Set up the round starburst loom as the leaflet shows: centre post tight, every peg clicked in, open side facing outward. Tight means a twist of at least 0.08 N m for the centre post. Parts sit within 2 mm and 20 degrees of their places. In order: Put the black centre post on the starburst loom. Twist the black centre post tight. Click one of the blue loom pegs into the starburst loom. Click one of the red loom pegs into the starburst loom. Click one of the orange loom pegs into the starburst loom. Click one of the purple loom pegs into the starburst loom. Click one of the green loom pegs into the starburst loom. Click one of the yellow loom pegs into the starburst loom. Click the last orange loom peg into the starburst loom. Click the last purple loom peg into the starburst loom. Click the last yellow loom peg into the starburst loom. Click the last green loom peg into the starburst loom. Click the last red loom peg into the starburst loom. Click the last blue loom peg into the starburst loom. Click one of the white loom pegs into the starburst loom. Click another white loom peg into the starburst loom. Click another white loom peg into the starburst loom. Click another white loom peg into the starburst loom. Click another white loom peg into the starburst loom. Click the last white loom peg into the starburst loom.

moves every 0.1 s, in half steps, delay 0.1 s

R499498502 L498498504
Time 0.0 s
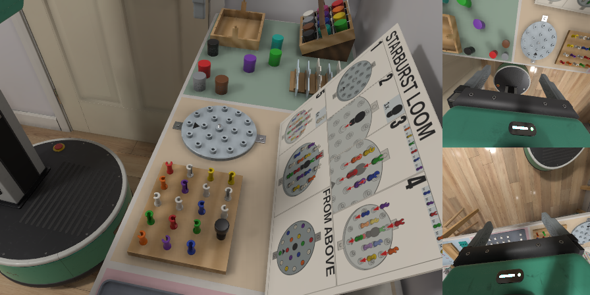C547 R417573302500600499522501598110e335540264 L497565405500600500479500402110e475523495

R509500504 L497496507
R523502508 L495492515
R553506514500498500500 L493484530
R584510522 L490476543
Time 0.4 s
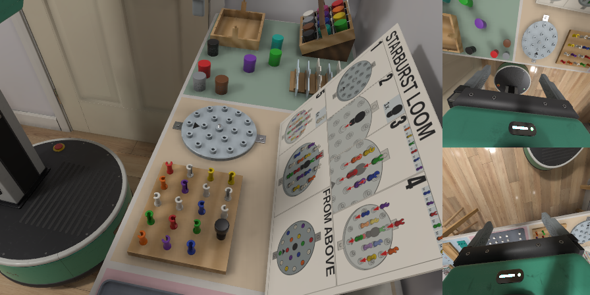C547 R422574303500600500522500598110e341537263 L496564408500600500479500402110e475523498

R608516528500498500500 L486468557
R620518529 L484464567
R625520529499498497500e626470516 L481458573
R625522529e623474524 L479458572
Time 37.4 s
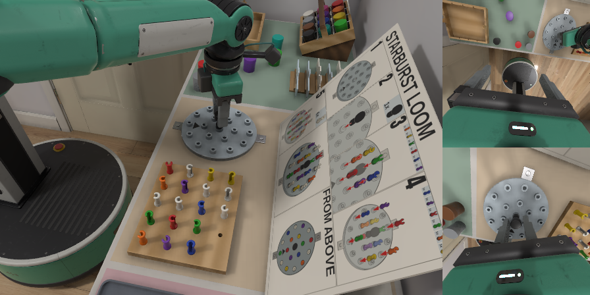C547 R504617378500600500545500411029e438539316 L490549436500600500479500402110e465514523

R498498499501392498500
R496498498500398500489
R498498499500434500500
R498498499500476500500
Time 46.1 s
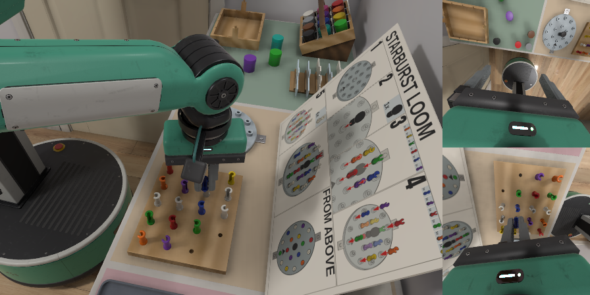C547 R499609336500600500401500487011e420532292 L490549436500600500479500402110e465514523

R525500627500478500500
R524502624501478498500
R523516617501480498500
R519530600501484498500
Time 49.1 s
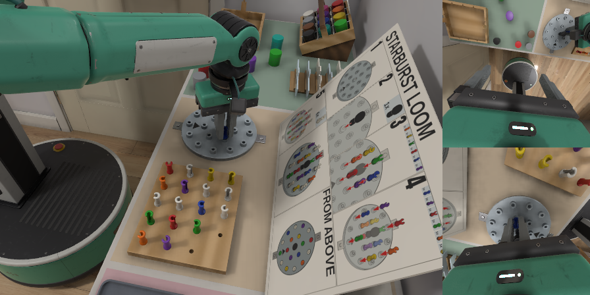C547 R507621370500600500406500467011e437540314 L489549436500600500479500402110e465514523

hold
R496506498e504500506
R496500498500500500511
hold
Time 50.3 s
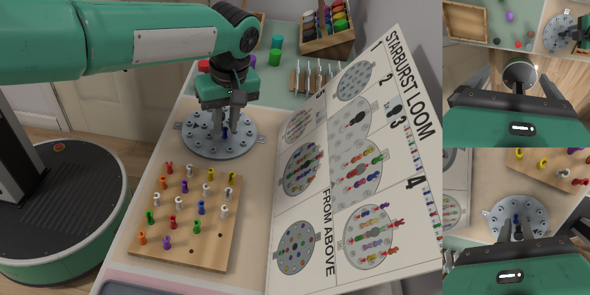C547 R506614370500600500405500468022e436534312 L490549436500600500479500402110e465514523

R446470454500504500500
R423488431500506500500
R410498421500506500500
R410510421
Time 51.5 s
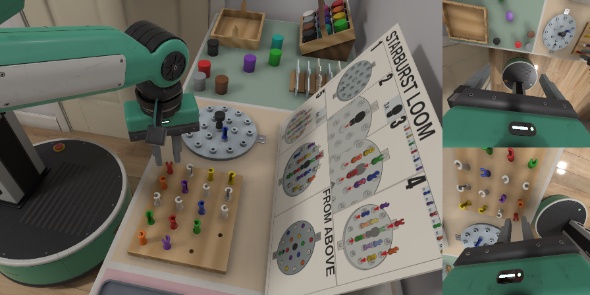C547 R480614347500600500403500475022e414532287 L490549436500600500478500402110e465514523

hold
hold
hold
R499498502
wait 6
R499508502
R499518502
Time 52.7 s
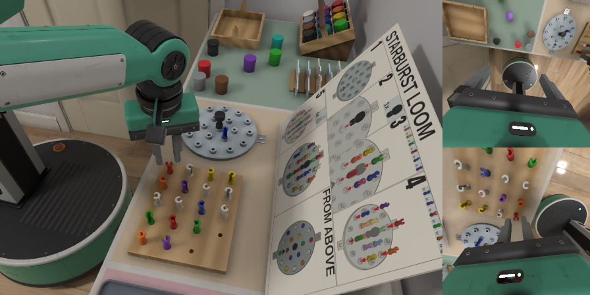C547 R480615347500600500403500475022e414532287 L490549436500600500479500402110e465514523

R497528501
R497530501
R497526501
R498516499
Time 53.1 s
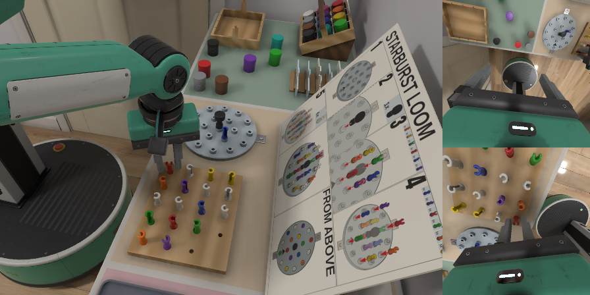C547 R480621347500600500403500475022e415535287 L490549436500600500479500402110e465514523

hold
hold
R499498502500500500478
hold
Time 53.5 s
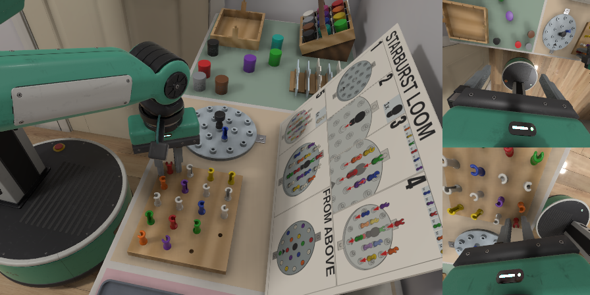C547 R480622347500600500403500475018e415536287 L490549436500600500479500402110e465514523

hold
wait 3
R497480501
R500460504500492500500
R510444526500452500500
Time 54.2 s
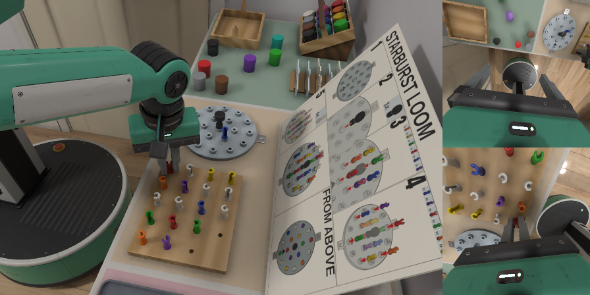C547 R480620347500600500403500474011e415534287 L490549436500600500479500402110e465514523

R523440556500408500500e535476535
R538456591500386500500e560484562
R552480615501380498500e578500585
R552508619500380500500
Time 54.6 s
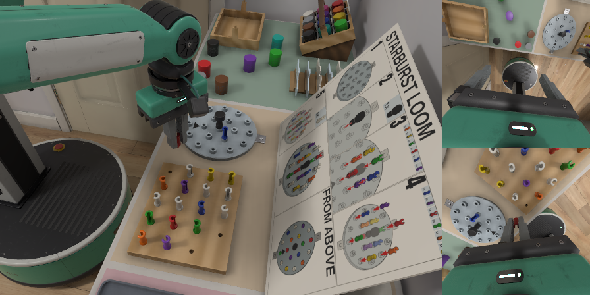C547 R487610361499600500440500420011e426531299 L489549436500600500479500402110e465514523

R546526603499392497500
R528536569501432498500
R514534532501474498500
R503522508
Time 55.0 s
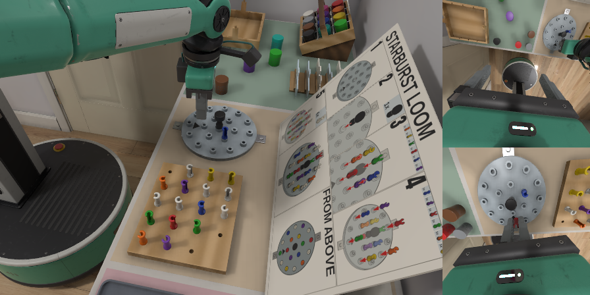C547 R495615380499600499498499400011e436537312 L490549436499600500478500402110e465514523

hold
hold
hold
hold
hold
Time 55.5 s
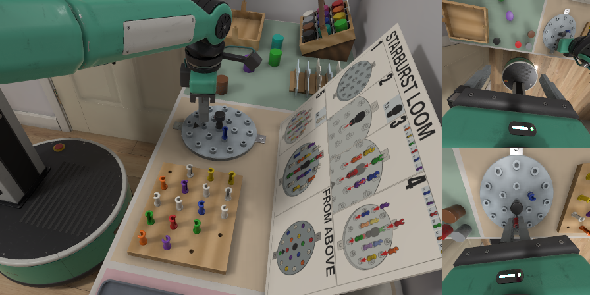C547 R495617380500600500499500400011e436537313 L490549436500600500479500402110e465514523

hold
R496500498
hold
R498498499
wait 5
R498502499
R498506499
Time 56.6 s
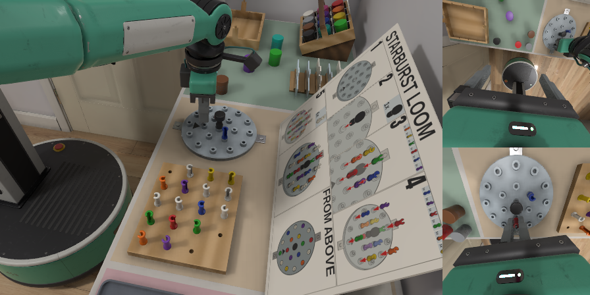C547 R495618380500600500499500400011e436537313 L490549436500600500479500402110e465514523

R498510499
R498512499
R498514499
R498514499
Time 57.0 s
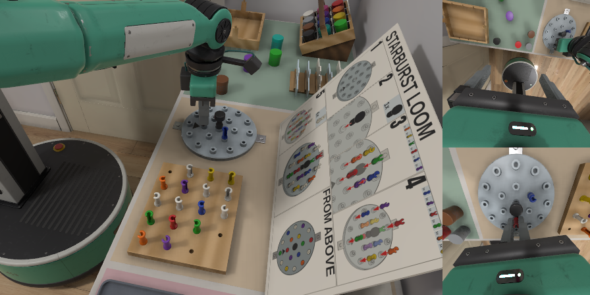C547 R495619380500600500499500400011e437538313 L490549436500600500479500402110e465514523

R498518499
R498520499
R496518498
R496512498
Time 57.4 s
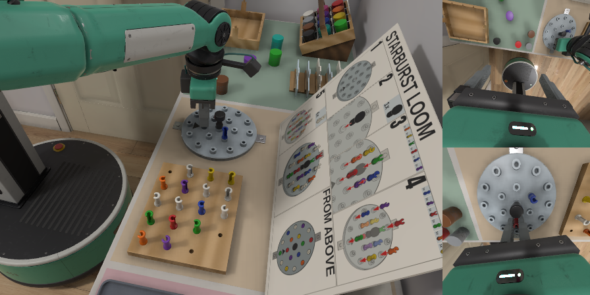C547 R496621380500600500499500400011e437540313 L489549436500600500479500402110e465514523

hold
hold
R496506498
R496500498500500500511
hold
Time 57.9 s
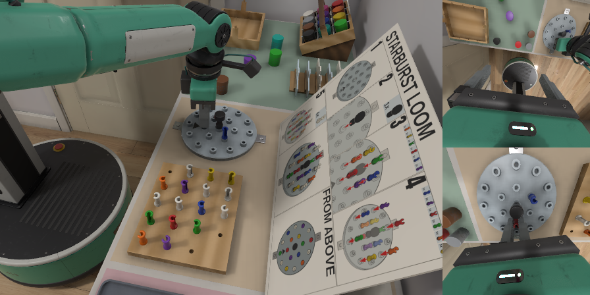C547 R496621380500600500499500400012e437540313 L490549436500600500479500402110e465514523

R496498500
hold
R498492499
R498482499
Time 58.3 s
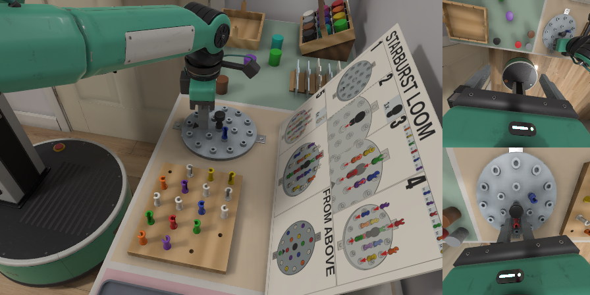C547 R495621380500600500499500400022e437539313 L490549436500600500479500402110e465514523

R498466499
R498444499
R495430496
R488442473
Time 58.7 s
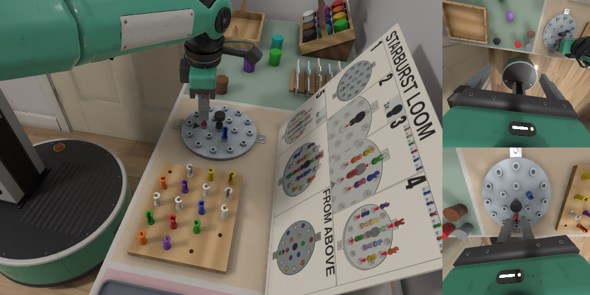C547 R495613380500600500499500400022e436536312 L490549436500600500479500402110e465514523

R479464443500502500500e470478458
R470484410e455486439
R463492390e438492422
R459496379502502501500
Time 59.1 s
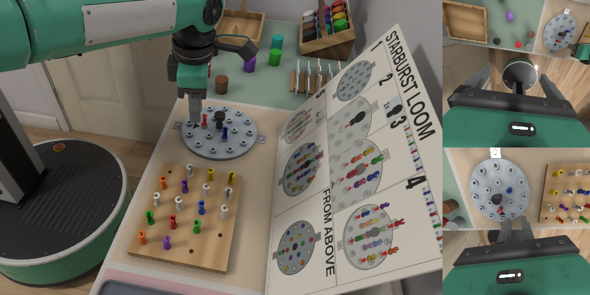C547 R490606363501600500498500400022e426530298 L490549436500600500479500402110e465514523

R458498377
R459498379499502502500
R459500379
R461500380500502500500
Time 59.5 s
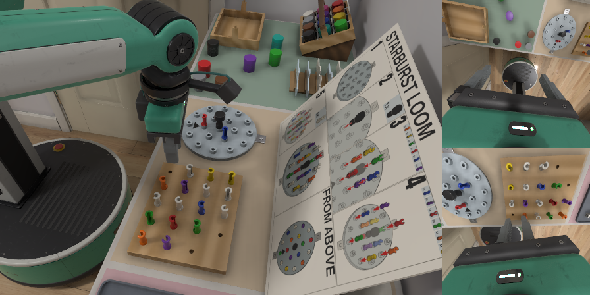C547 R482606337500600500496500400022e409532282 L490549436500600500479500402110e465514523

R461504380e425502452
R463516392e436506463
R468530409498502499500
R479536443
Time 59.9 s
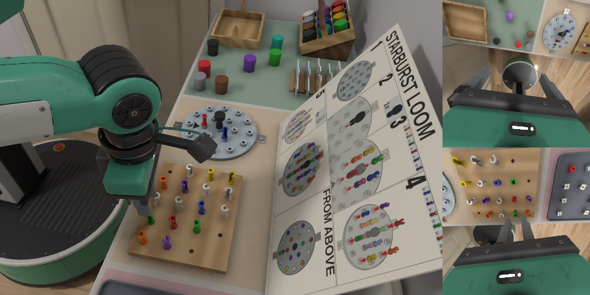C547 R474610314500600501495501400022e393534273 L489549436500600500479500402110e465514523

R492532474
R498518495
hold
hold
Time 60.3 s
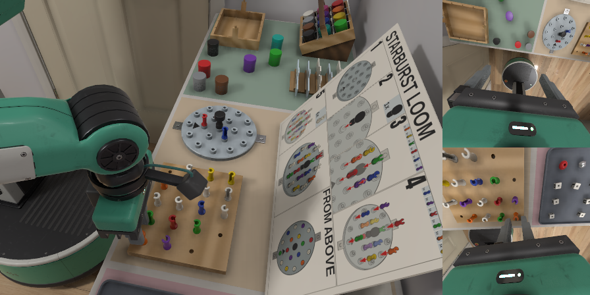C547 R473614311500600500495500400022e391536272 L490549436500600500479500402110e465514523

R497496501
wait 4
R498498504
R500498504
hold
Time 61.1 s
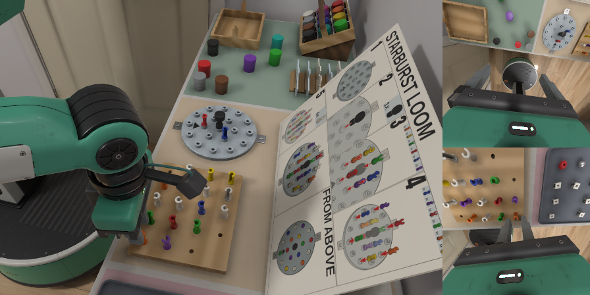C547 R473614311500600500495500400022e392535272 L489549436500600500479500402110e465514523

hold
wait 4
R497508501
R497518501
R497526501
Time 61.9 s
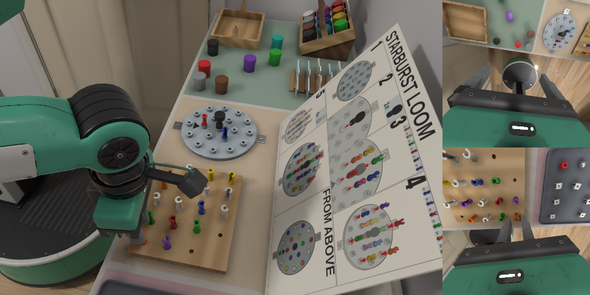C547 R473616311500600500495500400022e392536272 L489549436500600500479500402110e465514523

R499528502
R499524502
R497516501
R497506501
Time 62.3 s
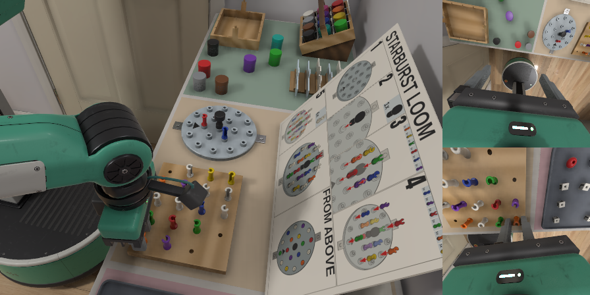C547 R473621311500600500495500400022e393538272 L490549436500600500479500402110e465514523

hold
R499498502
R499498502500500500478
hold
hold
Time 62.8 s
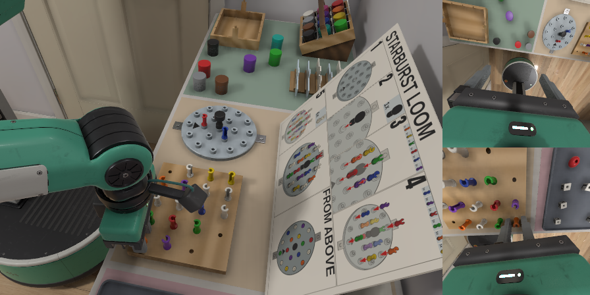C547 R473622311500600500495500400013e393539272 L490549436500600500479500402110e465514523

hold
hold
hold
R497482501
R499460502500502500500
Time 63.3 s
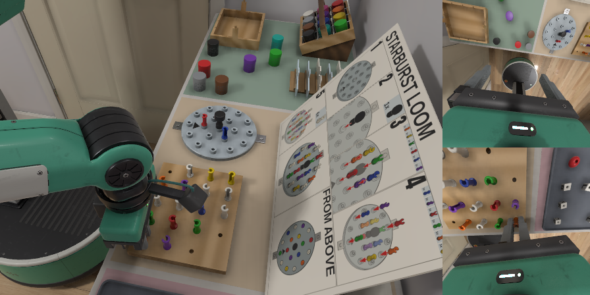C547 R473621311500600500495500400011e393538272 L490549436500600500479500402110e465514523

R499432506500510500500
R503416517499518502500e505468504
R515426550499524502500e533466519
R530444585500530500500e558472532
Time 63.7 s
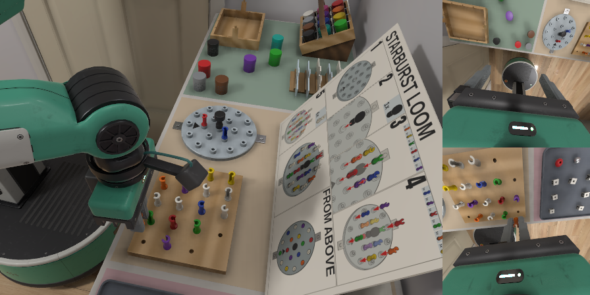C547 R474608313500600500486500401011e392534272 L489549436500600500479500402110e465514523

R540472612500534500500e581480549
R544488624500536500500
R544496629500538500500
R544496629500538500500
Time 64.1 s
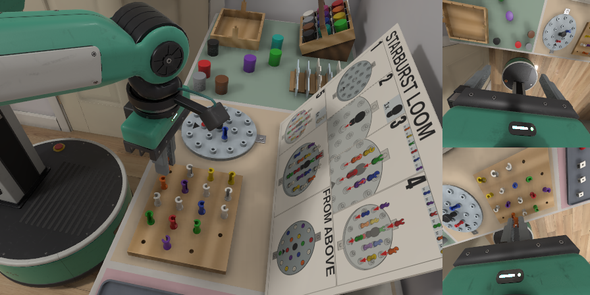C547 R484603340500600500458500409011e411529285 L490549436500600500479500402110e465514523

R544498629500540500500
R546498629501540498500
R546500629501540498500e579496594
R543500626501538498500
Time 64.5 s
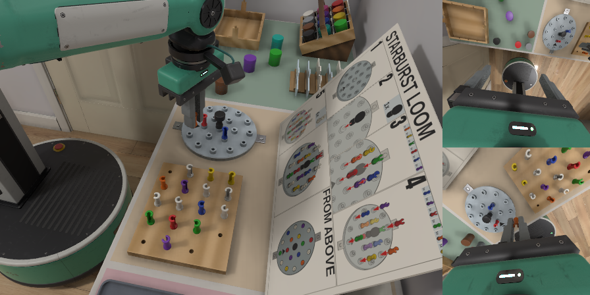C547 R494603367500600500434500425011e429528303 L490549436500600500479500402110e465514523

R538504613500534500500
R530516590500532500500
R520540555501528498500
R508562521501522498500
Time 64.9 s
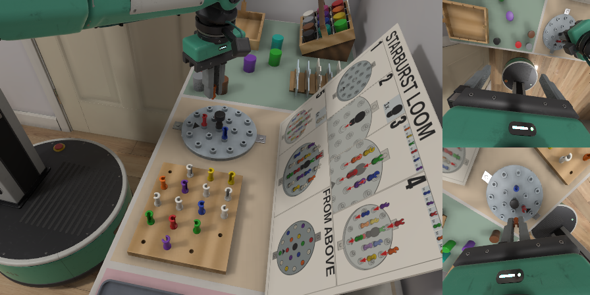C547 R500605386499600499419499441011e438529317 L490549436500600500479500402110e465514523

R500562500501514498500
R497546497
R496522498
R498506499
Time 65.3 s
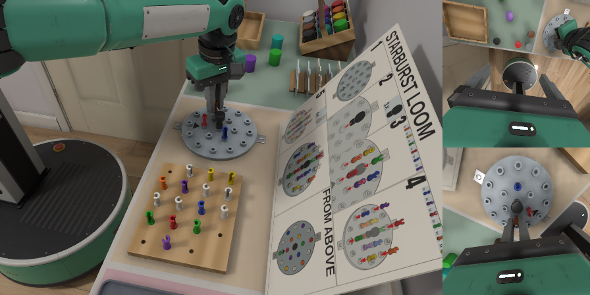C547 R501617387500600500415500448011e441536321 L490549436500600500479500402110e465514523

hold
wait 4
R497498497
R495498496
hold
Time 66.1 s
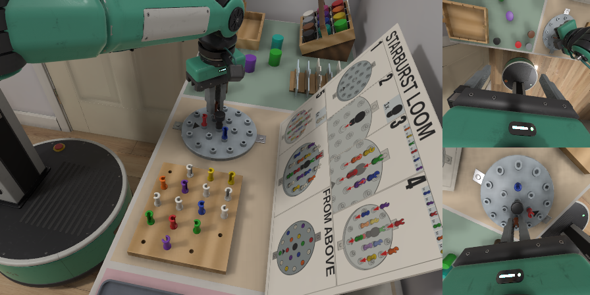C547 R501617386500600500415500448011e440536320 L490549436500600500479500402110e465514523

hold
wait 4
R498502499
R498506499
R498510499
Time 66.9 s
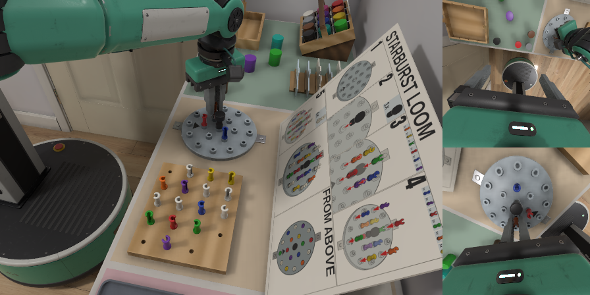C547 R501618386500600500415500448011e440537320 L490549436500600500479500402110e465514523

R498512499
R498514499
R498514499
R498518499
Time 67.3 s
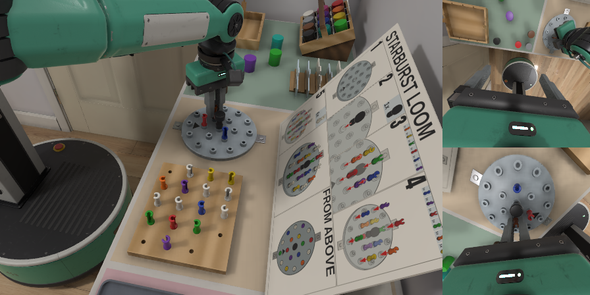C547 R501620386500600500415500448011e441538320 L489549436500600500479500402110e465514523

R498520499
R496518498
R496512498
hold
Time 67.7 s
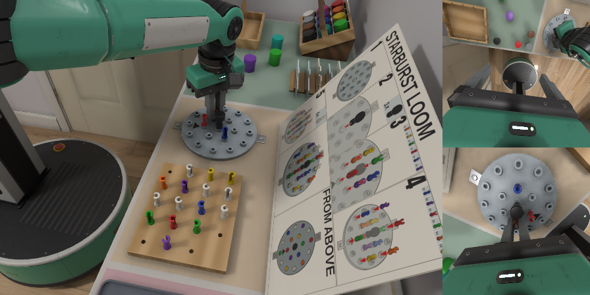C547 R501621386501600500415500448011e441539321 L489549436500600500479500402110e465514523

hold
R496504498
R496500498501500503511
R496498498
R497496501500500500500
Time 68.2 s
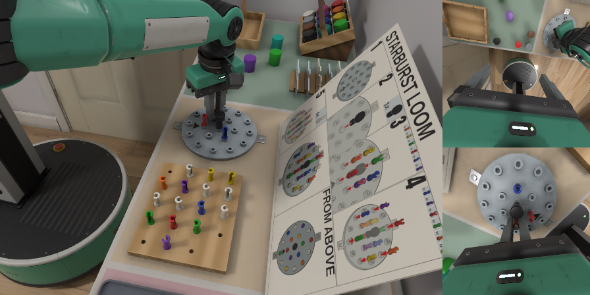C547 R501622386500600500415500448022e441539321 L490549436500600500479500402110e465514523

hold
R497494501
R498482499
R497466497
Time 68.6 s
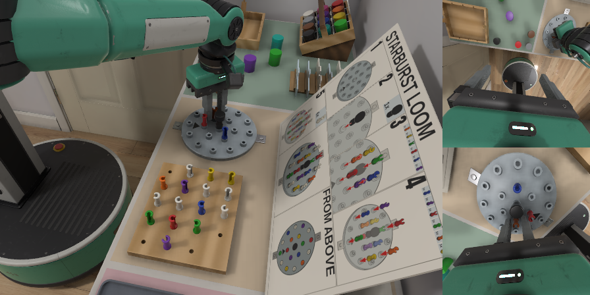C547 R501621387500600500415500448022e441538321 L490549436500600500479500402110e465514523

R496446494500496500500
R495438487500494500500
R487450459500492500500
R478474425500488500500e468484444
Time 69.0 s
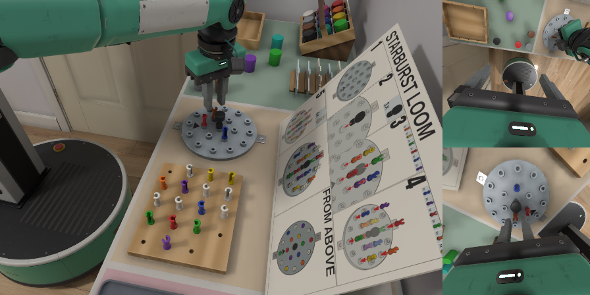C547 R500610384500600500416500445022e438532316 L490549436500600500479500402110e465514523

R475488393500488500500e452488424
R471494378500488500500e444494419
R469496373500488500500
R469498373500486500500
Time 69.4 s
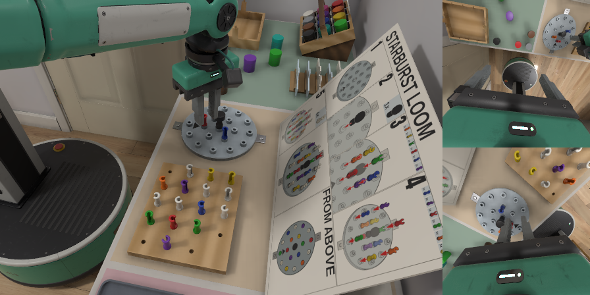C547 R495608362500600500421500438022e426530299 L490549436500600500479500402110e465514523

R469500373500486500500
R468500374500488500500
R469500373500488500500
R469500373500490500500e435504449
